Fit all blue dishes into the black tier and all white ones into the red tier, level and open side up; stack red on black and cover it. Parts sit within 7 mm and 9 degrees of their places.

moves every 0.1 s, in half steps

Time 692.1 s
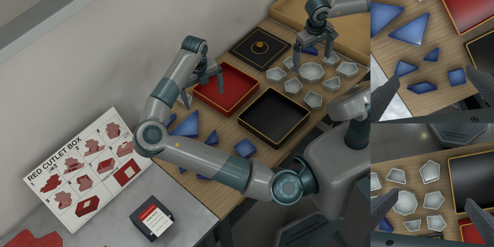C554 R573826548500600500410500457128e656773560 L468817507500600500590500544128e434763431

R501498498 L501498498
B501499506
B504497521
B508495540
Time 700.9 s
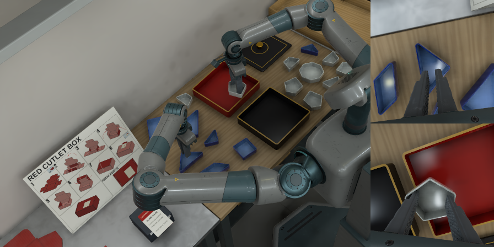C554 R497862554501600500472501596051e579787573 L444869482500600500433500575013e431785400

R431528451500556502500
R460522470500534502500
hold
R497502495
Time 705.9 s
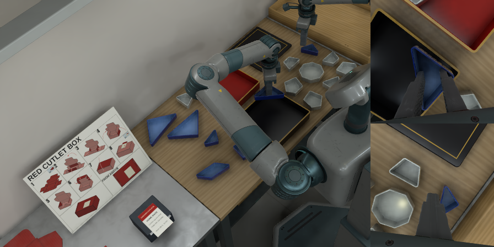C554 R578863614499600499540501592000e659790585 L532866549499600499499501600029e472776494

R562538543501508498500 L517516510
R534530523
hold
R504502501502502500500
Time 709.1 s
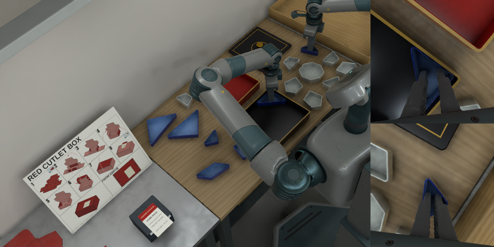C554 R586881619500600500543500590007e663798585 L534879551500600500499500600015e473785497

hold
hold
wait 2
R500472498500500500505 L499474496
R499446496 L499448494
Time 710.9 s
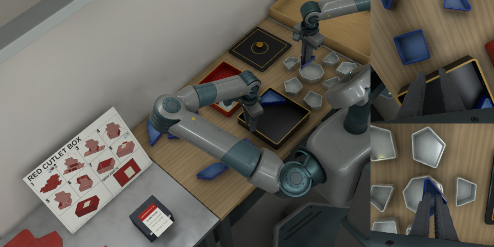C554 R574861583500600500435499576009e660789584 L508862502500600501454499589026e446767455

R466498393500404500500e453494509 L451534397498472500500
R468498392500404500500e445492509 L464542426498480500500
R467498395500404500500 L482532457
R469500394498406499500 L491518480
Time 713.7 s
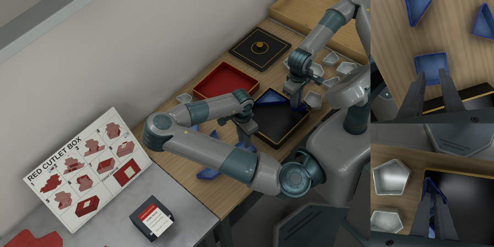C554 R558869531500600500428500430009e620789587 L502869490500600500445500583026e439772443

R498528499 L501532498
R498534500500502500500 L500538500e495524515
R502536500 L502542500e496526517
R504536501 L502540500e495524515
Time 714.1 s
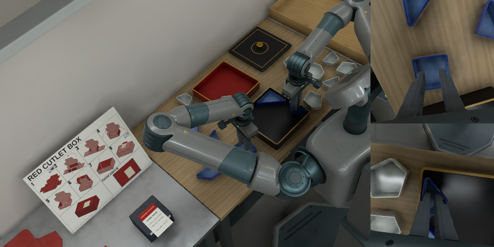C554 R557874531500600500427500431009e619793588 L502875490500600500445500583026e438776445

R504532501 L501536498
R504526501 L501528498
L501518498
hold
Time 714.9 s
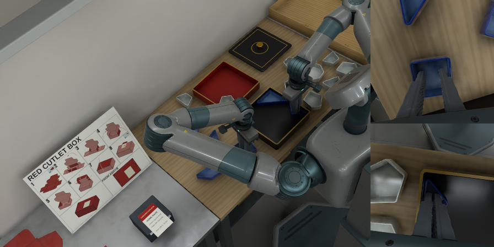C554 R558879532500600500427500431000e619797588 L502881490500600500445500583037e438780447

hold
R501498498
hold
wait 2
R502474500 L501472498500500500505
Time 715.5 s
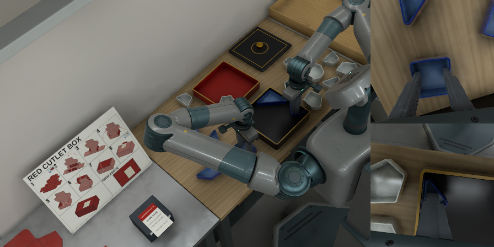C554 R558879532500600500427500431000e619797588 L502881490500600500445500583041e438780447

R502450501 L502444500
R512420507500504502500 L510414508502504500500e514442482
R526410516500508502500 L524402521500508500500e525432500
R555418540500516500500 L549412550500520500500e544436547
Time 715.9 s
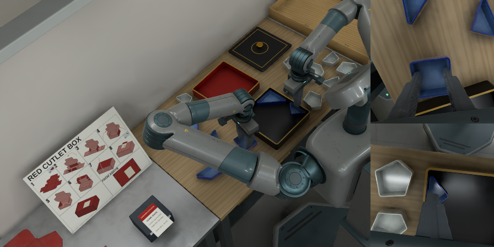C554 R560867533500600500426500433000e623791588 L504868492500600500447500585043e439772445

R581440565500524500534 L577434580500530500500e559452593
R604464584498532500500 L599462606500540500500e575472632
R615482596498536500500 L613480619500546500500e585490649
R622492599500538500500 L615494623500548500500e593504649
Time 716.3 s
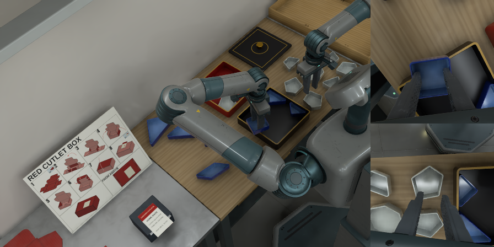C554 R576861547499600500415499447034e648788586 L519861509500600500467500594043e450765463

R624496600500538498500 L615500621500548500500
R624498598501540498500e671534449 L610508616502546500500
R624500598501540498500e658532440 L603518607502542500500
R622502597501540498500 L582532587502534500500
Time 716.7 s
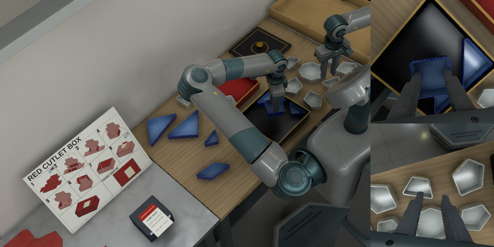C554 R597861564499600499406499467034e678794579 L537863528499600499492501600043e467768485

R617504596502538500500 L560540564502526500500
R614512592502536500500 L534532537
R607520586502534500500
R586532566501526498500 L503506503
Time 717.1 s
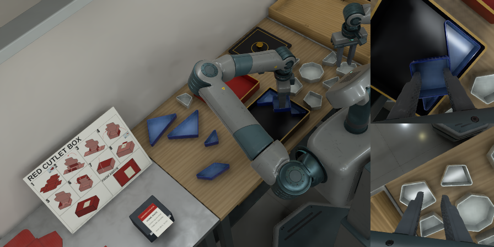C554 R615864579499600499401499487034e698800567 L543868535499600500500500600043e474773494

R561538547501520498500
R533532525
hold
hold
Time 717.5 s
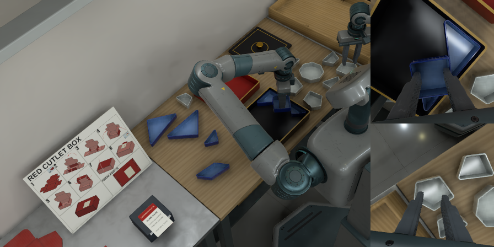C554 R621869584500600499400500494034e704804563 L543868535500600500500500600043e474774494

hold
R500498498
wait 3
R497496497 L497496497
R497496495
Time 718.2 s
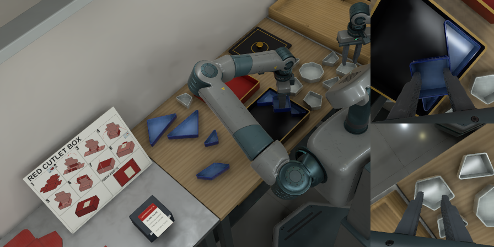C554 R621869584500600500400500494034e703804563 L543868535500600500500500600043e474774494

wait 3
R500498498
hold
R500504498 L499504496
R500514498 L499512496
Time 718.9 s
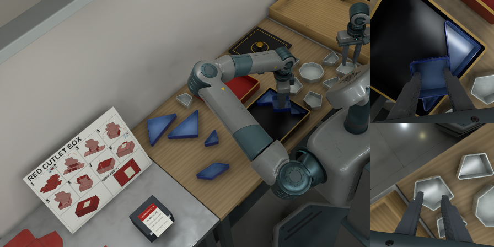C554 R621869584500600500400500494034e703804563 L543868535500600500500500600043e474774494

R501526498 L499524494
R501534498 L499532496
R500538498 L501538498
R499540496 L502536500
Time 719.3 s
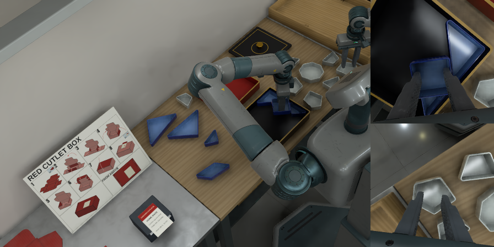C554 R621874584500600500400500494034e703805563 L543873534500600500500500600043e474777495

R499536496 L502534500
R499532496 L502528500
R500522498 L502522500
hold
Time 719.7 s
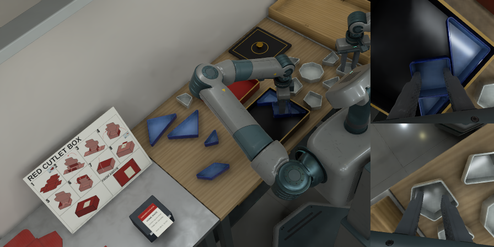C554 R621880584500600500400500494034e703806563 L543879535500600500500500600043e474780497

hold
hold
R501498496500500500516 L499498496500502500490
L499498496500502500490
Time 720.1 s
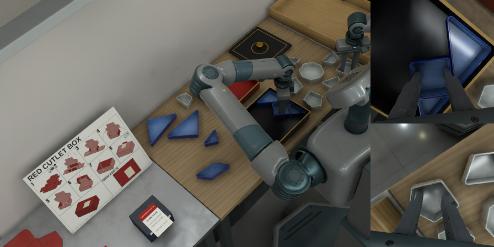C554 R621881584500600500400500494048e703807563 L543879535500600500500500600032e474781497

L499498496500500500497
L500498498
R500498498
hold
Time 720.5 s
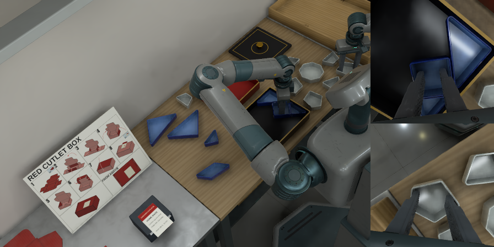C554 R621881584500600500400500494049e703807563 L543879535500600500500500600029e474781497

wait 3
R500474498502500500504 L499472496e501480494
R498448499 L495444497e496464484
R489416498502504500500e491474506 L479414497502496500500e484448469
R477402497500508500500e477466518 L455406494502492500500e468448452
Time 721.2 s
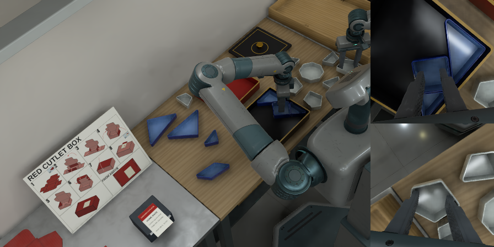C554 R621875584500600500400500494051e703805563 L543872535500600500500500600029e474776494

R440410500500520500500 L416420491500482498500e443460433
R404432502500532500500 L378444490500476498513
R371456504500544500500 L349470488500470500500
R351476506500550500500 L335486488500466500500
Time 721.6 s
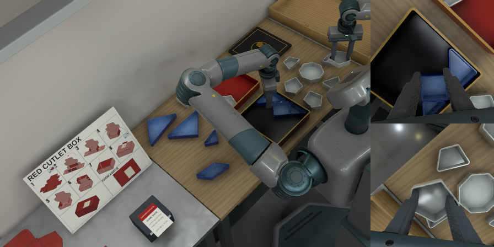C554 R608862585500600500400500509051e692798571 L526862534501600500488500599042e462771482

R343488506500552500500 L330494487500464500500e418512404
R341494507500554500500 L330496487500464500500e426514406
R339496505500554502500 L328498485500464502500e433516407
R339498505500556502500 L326498486500464502500e440522413
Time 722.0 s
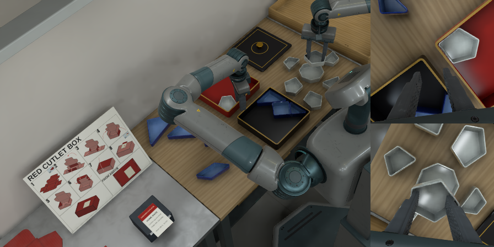C554 R582861586501600500408501539051e667793583 L498861533501600500469500595042e449773466

R337498506500556502500 L326500486500464502500e448524418
R337498506500556502500 L326500486500464500500e455524424
R337498506500554502500 L326500486500464500500e464522435
R337496506502554501500 L326498486500464502500
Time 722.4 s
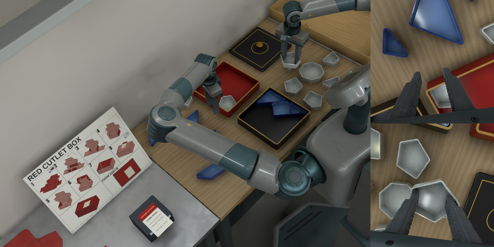C554 R556861588501600499424501565051e641790587 L469861531501600500450500587042e440777452

R337496508502554501500e336490494 L326498488500464502500
R339496507502556501500e336492483 L328498487499464502500
R340498509502556501500e335496473 L328500487499464502500
R340498509502556501500 L333502488500464502500
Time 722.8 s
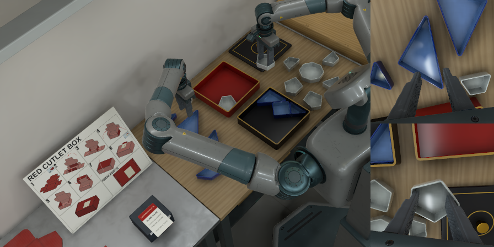C554 R529861589501600499448501586051e614788586 L441862529501600500433501574042e437780445

R342500509502554501500 L339510487500466502500
R344502508500554502500 L349518488500468502500
R350506509500552502500 L379534492500474502500
R361512510503548503500 L413540496501482504500
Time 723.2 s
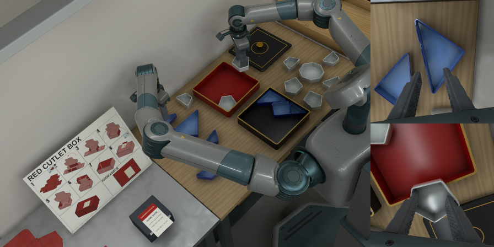C554 R503861591501600499477501597051e587790577 L415864527502600500421501561042e435786445

R387522508503540503500 L452534499501490504500
R419528505502530501500
R456522504502518501500
hold
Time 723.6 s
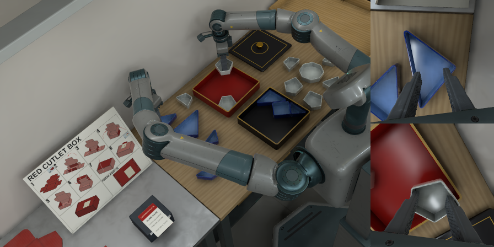C554 R486866591501600499496501600051e568795567 L409869527501600500418500557042e435789446

hold
hold
hold
hold
hold
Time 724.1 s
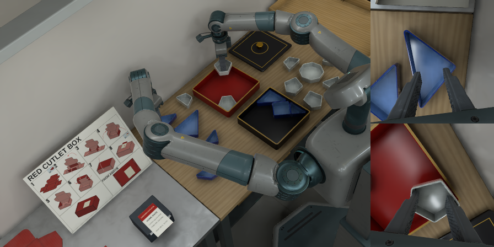C554 R485866592500600500497500600051e568796566 L409869527500600500418500557042e435789446

hold
R506496501 L506496501
R508496500 L508496500
hold
hold
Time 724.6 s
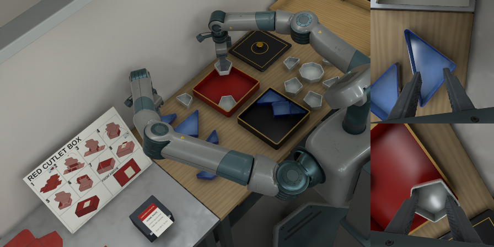C554 R486866592500600500497500600051e568795567 L409869527500600500418500557042e435789446

R504498499
hold
R504498499
R504500499 L502500500
R506508499 L501510498
R508520498 L501522496
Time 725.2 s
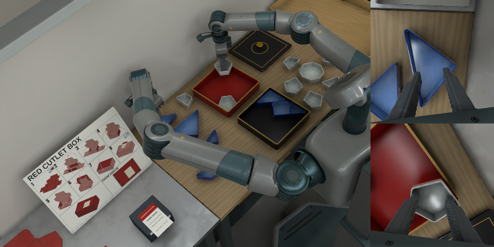C554 R486867592500600500497500600051e568796567 L409869527500600500418500557042e435789446

R506532499 L503532495
R506538499 L503538497
R504538499 L504540499
R504534501 L502536500
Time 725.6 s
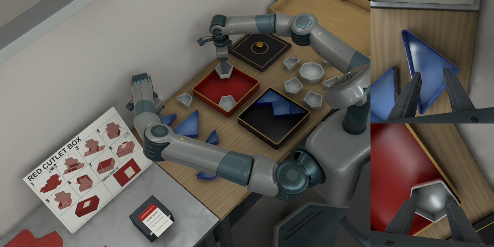C554 R486873592500600500497500600051e568799568 L409876527500600500418500557042e434792446

R505530503 L504532499
R504524501 L504524499e503512514
R504514501 L504514499
hold
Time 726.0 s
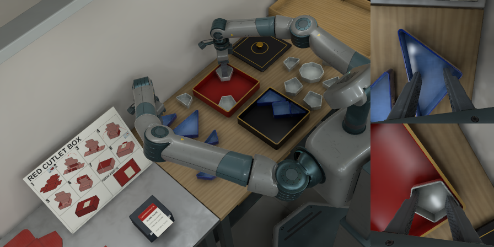C554 R486877593500600500497500600051e568802568 L409881527500600500418500557042e434794447

hold
hold
R504498499500502500490 L501498498500500500517
R504498499500502500490
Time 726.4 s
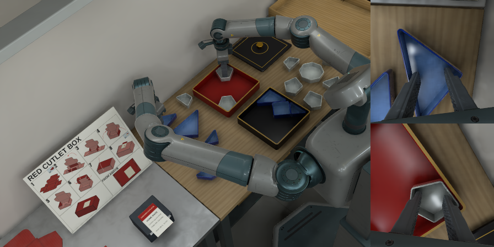C554 R486877593500600500497500600041e568802568 L409881527500600500418500557059e434794447

R503498497500500500496
hold
R503498497 L504498499
hold
hold
